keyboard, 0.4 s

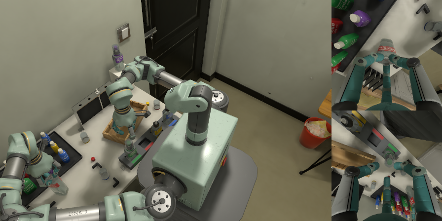R -173 849 596, 0 100 0, -49 0 -87, 39, tips 0 -28 147, 24 13 147, -23 14 146. L -470 898 419, 0 100 0, 84 0 54, 15, tips 0 13 146, 14 -8 146, -14 -8 146. Base. Camera 1958, -1 77 64, 100 2 0

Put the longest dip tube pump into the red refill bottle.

R> a52 r13 w77 q1 L> d23 r26 w76 q7 x15 index -1 0 -1
